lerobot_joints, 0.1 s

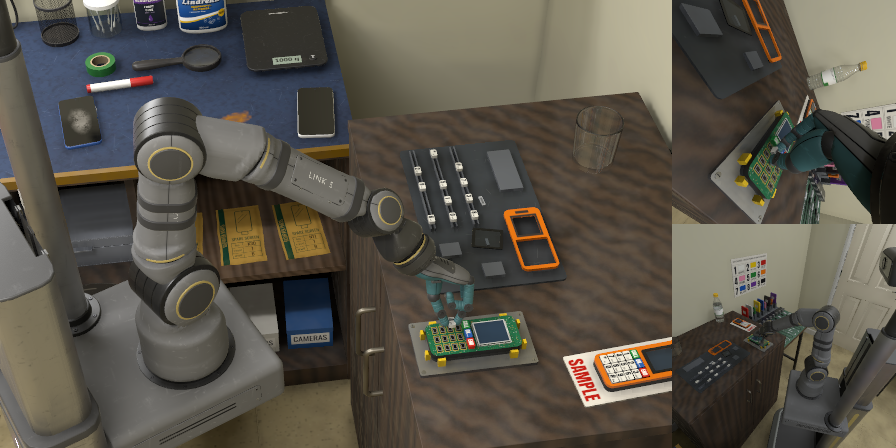R joints -9 -3 -33 131 -56 21 41, 396 -213 45, -14 -32 -94, 91 -41 0, 0, tips 13 31 105, 13 50 106, 5 37 57. Torso joints 491. Base. Camera -300 -1044 1305, 37 61 -70, 85 -53 -1
{"j1.pos": -8.9, "j2.pos": -2.7, "j3.pos": -33.2, "j4.pos": 131.0, "j5.pos": -56.0, "j6.pos": 20.9, "j7.pos": 40.5, "grip.pos": 0, "thumb_x.pos": 12.7, "thumb_y.pos": 31.0, "thumb_z.pos": 105.0, "index_x.pos": 13.1, "index_y.pos": 49.6, "index_z.pos": 105.5, "middle_x.pos": 5.3, "middle_y.pos": 36.7, "middle_z.pos": 57.3, "t1.pos": 491.3, "forward.pos": 0.0, "left.pos": 0.0, "turn_left.pos": 0.0}

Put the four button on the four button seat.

{"j1.pos": -8.8, "j2.pos": -1.4, "j3.pos": -32.8, "j4.pos": 131.1, "j5.pos": -58.2, "j6.pos": 20.7, "j7.pos": 44.4, "grip.pos": 0, "thumb_x.pos": 13.4, "thumb_y.pos": 37.6, "thumb_z.pos": 103.2, "index_x.pos": 14.0, "index_y.pos": 43.4, "index_z.pos": 103.7, "middle_x.pos": 5.2, "middle_y.pos": 36.6, "middle_z.pos": 57.1, "t1.pos": 491.3, "forward.pos": 0.2, "left.pos": 0.1, "turn_left.pos": 0.0}
